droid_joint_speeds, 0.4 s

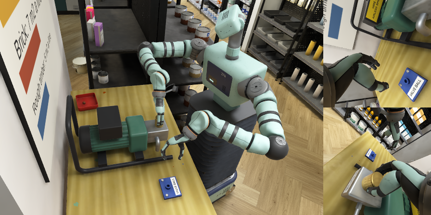R joints 92 43 -72 104 95 -68 43, 482 26 173, 0 -5 -100, 50 86 -5, 37, tips 13 15 104, 21 64 105, 5 64 105. L joints 61 70 -46 117 70 -83 53, 554 247 173, 24 29 -93, -88 46 -8, 49, tips 12 -8 104, 20 -70 105, 5 -70 105. Torso joints 223. Base. Camera 982 738 963, -45 -63 -63, -85 53 7

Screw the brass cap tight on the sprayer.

[0.44, -0.22, -0.42, 0.16, -0.26, -0.88, 2.63, 0.73, 0.000, 0.000, 0.000, 0.000, 0.000, 0.000, 0.000, 0.000, 0.000, 0.00, 0.00, 0.00, 0.00, 0.00, 0.00, 0.00, 0.39, 0.000, 0.000, 0.000, 0.000, 0.000, 0.000, 0.000, 0.000, 0.000, 0.000, 0.000, 0.000, 0.000]
